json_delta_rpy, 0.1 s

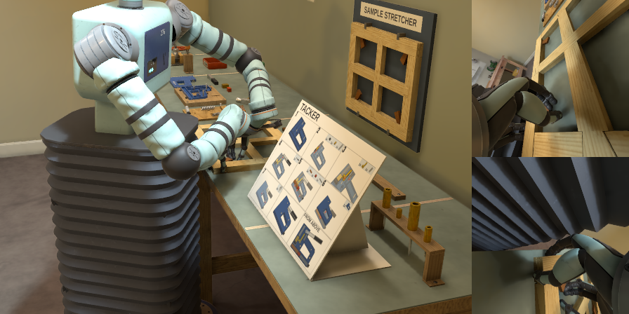R 224 105 17, 15 28 -95, -93 36 -4, 39, tips 19 17 104, 19 62 105, 9 75 105. L 262 193 15, -8 -14 -99, 86 -52 0, 13, tips 13 -26 104, 18 -52 105, 4 -51 105. Base. Camera 642 -1434 693, -21 90 -37, 97 23 0

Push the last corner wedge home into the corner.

{"right": {"position": {"x": -0.1, "y": -0.4, "z": 0.4}, "grip": 0.30, "thumb": {"thumb_x": 0.5, "thumb_y": -1.4, "thumb_z": 0.0}, "middle": {"middle_x": 1.5, "middle_y": 1.5, "middle_z": 0.0}}, "left": {"position": {"x": 0.1, "y": 0.3, "z": -0.2}, "grip": 0.18}}
